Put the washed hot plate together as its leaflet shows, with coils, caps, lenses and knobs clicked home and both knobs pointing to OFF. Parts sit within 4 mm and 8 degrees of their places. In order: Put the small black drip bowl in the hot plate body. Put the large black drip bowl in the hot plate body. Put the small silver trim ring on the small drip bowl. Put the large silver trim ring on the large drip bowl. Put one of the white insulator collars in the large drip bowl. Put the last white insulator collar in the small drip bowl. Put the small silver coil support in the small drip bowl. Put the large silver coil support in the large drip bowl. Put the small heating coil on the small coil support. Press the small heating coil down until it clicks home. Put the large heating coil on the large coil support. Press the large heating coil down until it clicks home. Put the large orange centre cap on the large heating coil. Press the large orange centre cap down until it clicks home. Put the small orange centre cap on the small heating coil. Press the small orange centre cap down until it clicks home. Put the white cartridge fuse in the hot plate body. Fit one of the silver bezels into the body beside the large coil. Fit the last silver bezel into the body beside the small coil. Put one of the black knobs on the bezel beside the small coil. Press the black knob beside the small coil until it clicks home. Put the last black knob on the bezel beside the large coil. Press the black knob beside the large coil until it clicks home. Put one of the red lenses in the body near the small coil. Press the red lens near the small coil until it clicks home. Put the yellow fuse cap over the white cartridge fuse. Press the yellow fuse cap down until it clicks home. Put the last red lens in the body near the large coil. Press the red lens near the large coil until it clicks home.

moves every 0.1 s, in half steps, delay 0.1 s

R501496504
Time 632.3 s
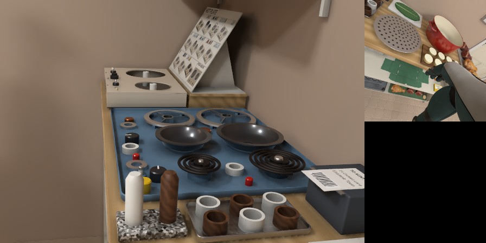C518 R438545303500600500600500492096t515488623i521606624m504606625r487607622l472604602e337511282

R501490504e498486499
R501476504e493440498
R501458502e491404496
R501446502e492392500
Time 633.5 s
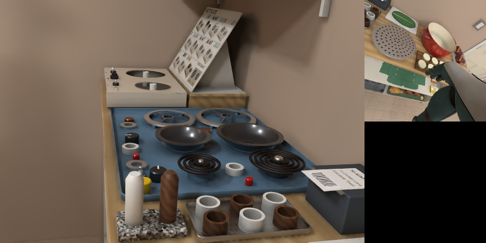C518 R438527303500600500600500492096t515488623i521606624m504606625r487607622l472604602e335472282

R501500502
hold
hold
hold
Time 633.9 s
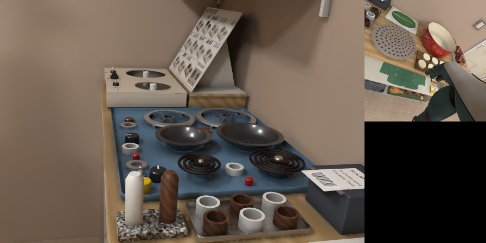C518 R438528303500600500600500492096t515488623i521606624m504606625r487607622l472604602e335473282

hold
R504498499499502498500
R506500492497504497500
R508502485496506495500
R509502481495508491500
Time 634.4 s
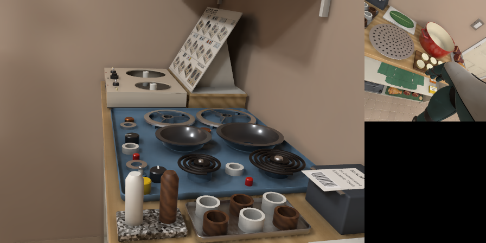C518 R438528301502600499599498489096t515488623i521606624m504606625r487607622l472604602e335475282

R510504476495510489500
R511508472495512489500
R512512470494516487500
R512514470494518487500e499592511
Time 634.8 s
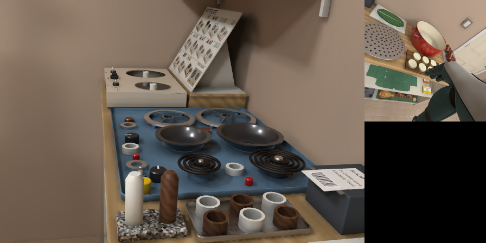C518 R441530295509599495598490481096t515488623i521606624m504606625r487607622l472604602e334492282

R513516472494520487500e503594520
R511518472494522487500e504594524
R508522477497524488500
R507522479497524490500
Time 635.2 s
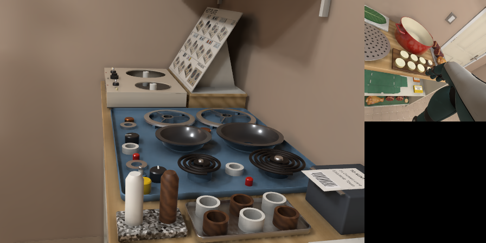C518 R443534288517598490592481467096t515488623i521606624m504606625r487607622l472604602e335511286

R506524486497524490500
R504522491498524492500
R500520494498522494500
R499518498501520496500
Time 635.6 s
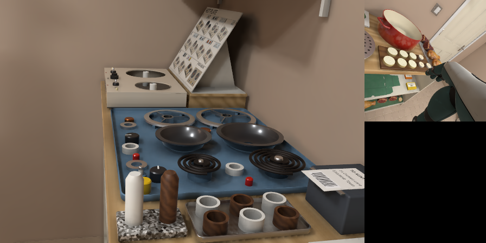C518 R444539285521597487585475453096t515488623i521606624m504606625r487607622l472604602e338528295

R500516500501516498500
R501512502499512498500
R501506502499508498500
hold
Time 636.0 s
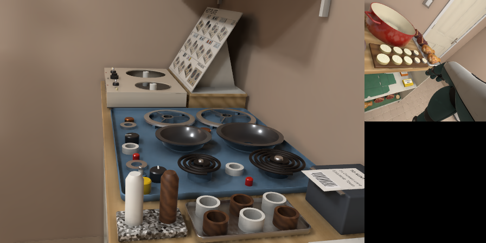C518 R444542285521597485580474445096t515488623i521606624m504606625r487607622l472604602e340536300

R499498502500502500500
hold
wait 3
R501496504
R502494506
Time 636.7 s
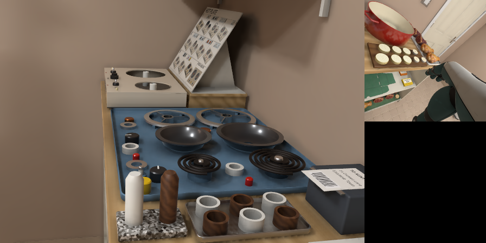C518 R443542285521597485579474444096t515488623i521606624m504606625r487607622l472604602e341536301

hold
hold
R501496504
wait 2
R503496520499494498500
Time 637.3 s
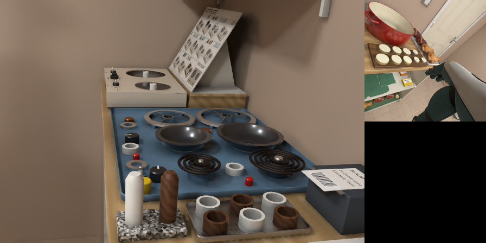C518 R444542285521597485579474444096t515488623i521606624m504606625r487607622l472604602e341536301

R507496542498488499500
R509498564497478497500
R513496577496468495500
R513496586496462493500
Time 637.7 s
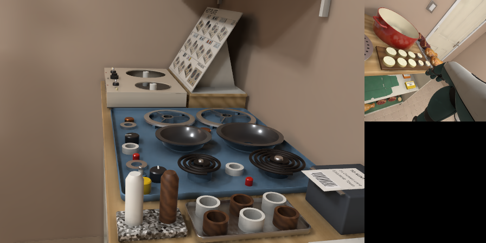C518 R445542294524596486584472454096t515488623i521606624m504606625r487607622l472604602e342542306

R513498586498462492500
R513498586498462492500
R514498587498460492500
R514498587500460492500
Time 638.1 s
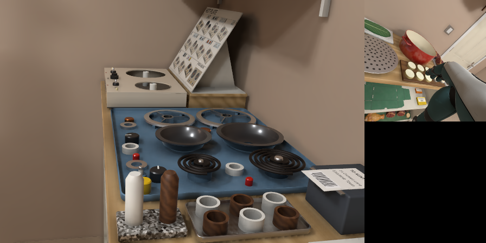C518 R448542311532594492592467478096t515488623i521606624m504606625r487607622l472604602e343549314

R514498587500462492500
R514496587500462492500
R516496587500462494500
R515496585500460494500
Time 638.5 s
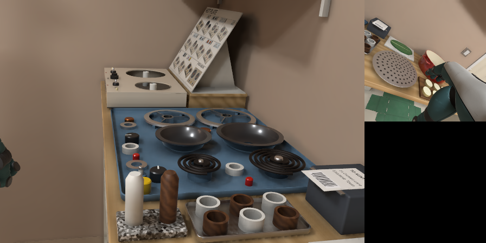C518 R450542328538592501592462503096t515488623i521606624m504606625r487607622l472604602e347555325

R515498585502462493500
R513498586502462491500
R513498586504460491500
R515498585504460493500
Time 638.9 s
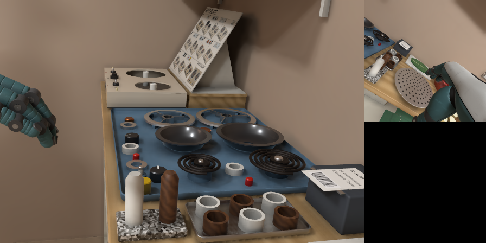C518 R453542346541590512586457527096t515488623i521606624m504606625r487607622l472604602e352559335

R515498583504462493500
R515498585504462493500
R515496585504462493500
R515496585505460495500
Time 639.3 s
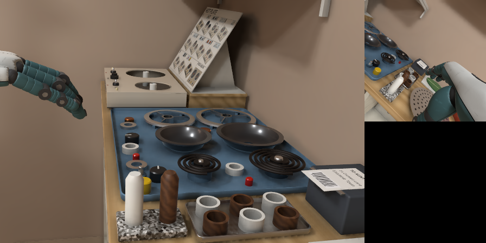C518 R456542363541588526574452548096t515488623i521606624m504606625r487607622l472604602e359560346

R515498585505462495500
R515498583505462495500
R514498581505464495500
R511496570505472496500
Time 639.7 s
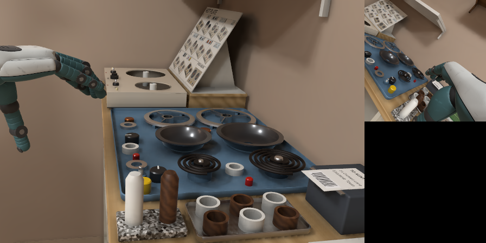C518 R459542380535585539557448564096t515488623i521606624m504606625r487607622l472604602e368559357

R508496552504482499500
R504496528502490499500
hold
hold
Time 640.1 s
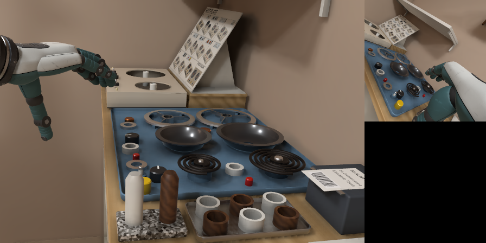C518 R460542389531584544548446569096t515488623i521606624m504606625r487607622l472604602e371557362

hold
hold
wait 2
R497498503
hold
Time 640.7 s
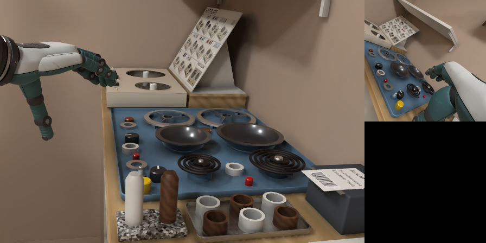C518 R460542388531584545548446569096t515488623i521606624m504606625r487607622l472604602e371557362

hold
R499498502
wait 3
Ri501500500r500492501l500499501
Ri502500500m501500500r500462496l502480507
Ri502500500m502500500r502437471l505448498
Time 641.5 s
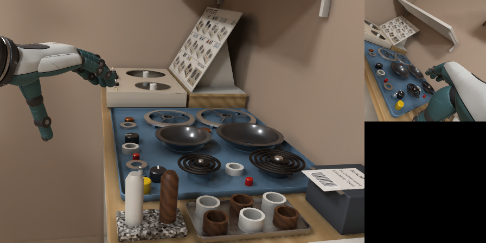C518 R460542388531584545548446569096t515488623i522605624m504606625r487601622l472603603e371557362

Rm502500500r502447450l507438471
Rr502474452l505459452
Rr501496473l502486462
Rl500500483
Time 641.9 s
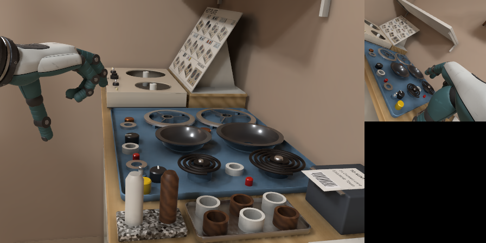C518 R460542388531584545548446569096t515488623i523606624m506606625r489540572l479538570e371557362

hold
Rr500500498l500501498 B501501502
Rr500500499l501501499 B503504509
Rl501501499 B506509518
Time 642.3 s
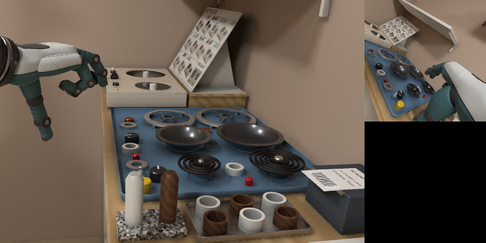C518 R460542389531584545548446569096t515488623i523606624m506606625r490540566l478539561e372557363

B509515527
Rl500500499 B512520536
B514524546
B516527553
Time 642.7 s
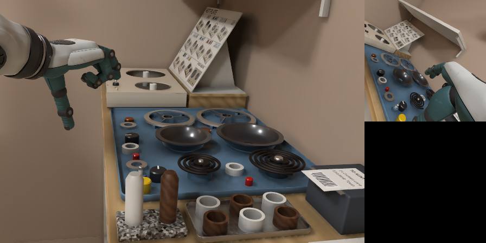C518 R466542408527584547541446573096t515488623i523606624m506606625r490540566l479539560e382557376

B518531560
B520535566
B522538571
B523539574
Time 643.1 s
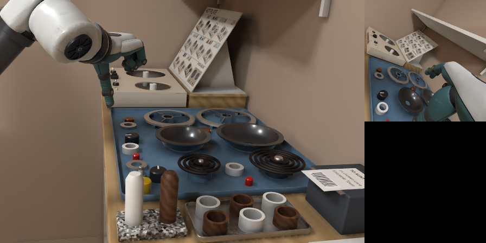C518 R473542447517584552526446580096t515488623i523606624m506606625r490540566l479539559e397557401

B523541578
B523542580
B523543580
B524542579
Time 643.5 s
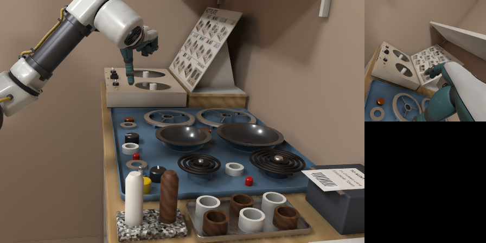C518 R471542503502584554504446584096t515488623i523606624m506606625r490540566l479539559e409557434

B523541577
B522539574
B521537570
B520534565
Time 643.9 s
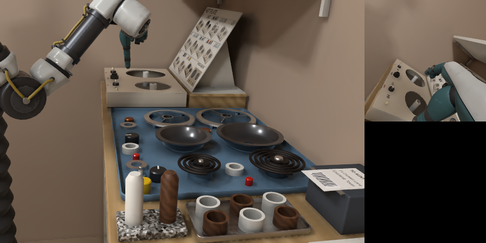C518 R458542545491584553487446583096t515488623i523606624m506606625r490540566l479539559e412557467

B518530558
B516527552
B513523545
B511519536
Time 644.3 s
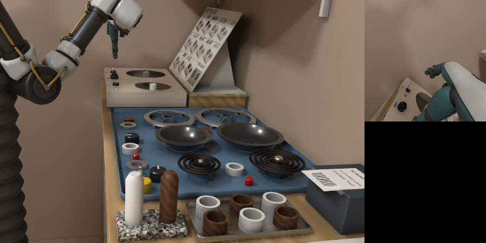C518 R441542577482584551473446579096t515488623i523606624m506606625r490540566l479539559e410557490

B509514527
B506509518
B503504509
hold
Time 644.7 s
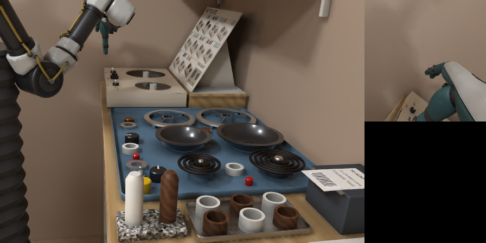C518 R432542590479584550467446577096t515488623i523606624m506606625r490540566l479539559e408557499

hold
hold
hold
hold
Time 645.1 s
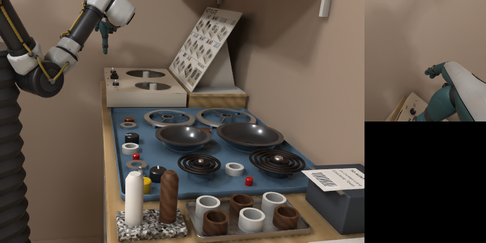C518 R432542589478584550467446577096t515488623i523606624m506606625r490540566l479539559e408557499

hold
hold
hold
R503500482500506500500t500502501i501497501m500498500
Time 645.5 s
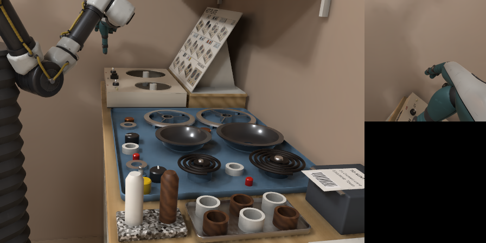C518 R432542589478584550467446577096t515488623i523606624m506606625r490540566l479539559e408557499

R511506466500512500500t500512501i500485501m500488500
R518512445500524500500t500511501
R523514433500532500500t500513501i500489500m500488500
R523516427500538500500t500512500i500490500m500488500
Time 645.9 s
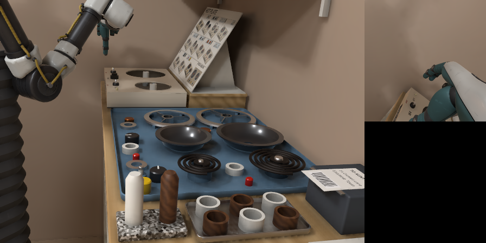C518 R436544582484584552476446580079t515499624i523591626m506595625r490540566l479539559e407561487

R523516427500538500500t500512500i500488500m500488500
R523516427500540500500t500511500i500489500m500488500
R526516429499540498500t500511500i500489500m500488500
R526516429499540498500t500510500i500489500m500488500
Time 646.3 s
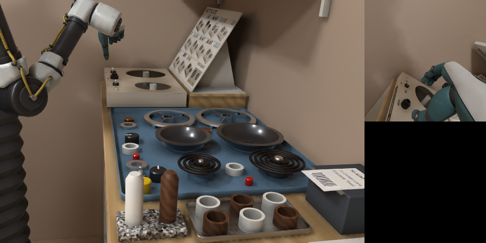C518 R442548567498584555498445584052t515513625i523578626m506581625r490540566l479539559e403565467

R526516429500538500500t500509500i500494500m500493500
R526516429500538500500t500503500i500496500m500495500
R526516430500538500500t500503500m500497500
R526518430498540501500t500503499i500497499m500498499
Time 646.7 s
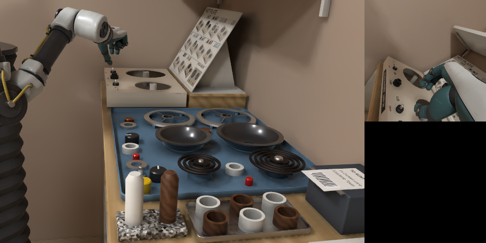C518 R448551552513584553521445581034t515521625i523570626m506571625r490540566l479539559e398563449

R527518432498540499500t501515497i500492498m500493498r500500498l500500498
R527518432498540499500t500505499i500498499m500498499r500500499l501500500
R527518432500540500500t501511498i500496499m500494499r500500498l500500498
R528518430500540500500t499494501i500505501m500503501r500500501l500500501
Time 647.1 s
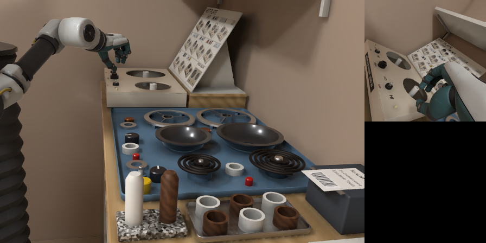C518 R454554538527584548541446573020t516531623i523565624m506566624r490540565l479539559e391559435

R528520430498540499500
R529520432498540499500
R529520432498540501500
R529518434500540500500
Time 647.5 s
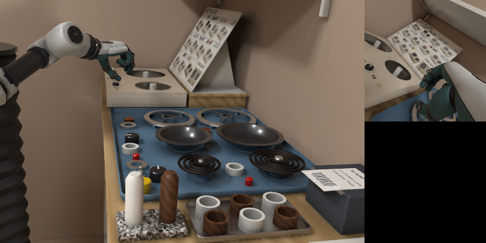C518 R461558523538584539559446559028t515526624i523569625m506568625r490540566l478539559e391551422

R531518433500540500500
R531520433499540498500
R531518433498542499500
R531518431498542499500
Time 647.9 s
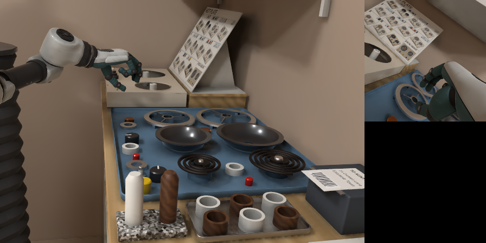C518 R467562509547584528573445542028t515525624i523569625m506569625r490540566l478539559e397542411

R531516433500542500500
R531518433500540500500
R533518433498540501500
R533520431498540501500
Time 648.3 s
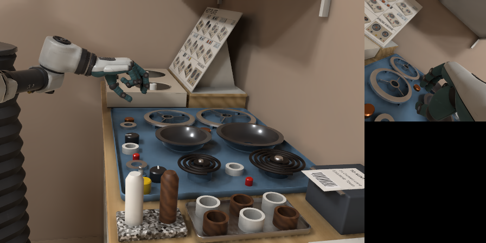C518 R474566495553584514581445520028t515525624i523569625m506569625r490540566l478539559e403536407

R533520433498542501500
R534526437498542501500
R535530445498538501500
R531530462498528499500
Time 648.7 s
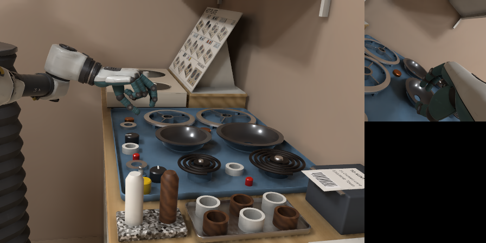C518 R481570480554584499584446497028t515525624i523569625m506569625r490540566l478539559e406535407

R525528478499518498500
R515518494500510500500
hold
hold
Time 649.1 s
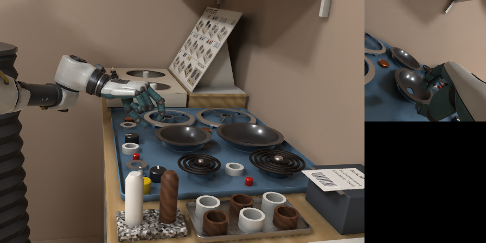C518 R485575476554584493583445488028t515525624i523569625m506569625r490540566l478539559e405539410

hold
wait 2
R502498506
hold
hold
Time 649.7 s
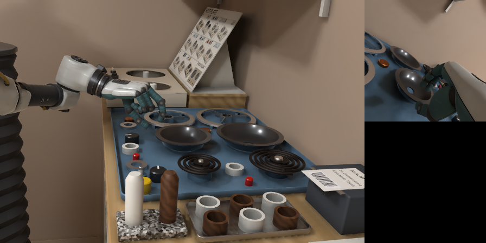C518 R485575476554584493583446488028t515525624i523569625m506569625r490540566l478539559e405539411

hold
R505506503
R511514501498498501500
R517522502
R519526501
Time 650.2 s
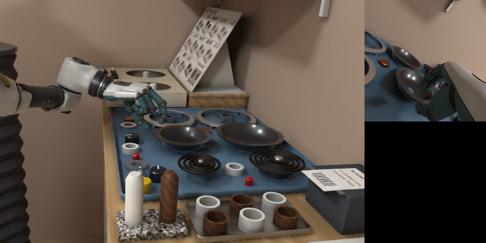C518 R487578476554584492583446489028t515525624i523569625m506569625r490540566l478539559e405540412

R517526502
R513520501t500504500i500496500m500496500
R507512502
R504506501i500496500m500496500
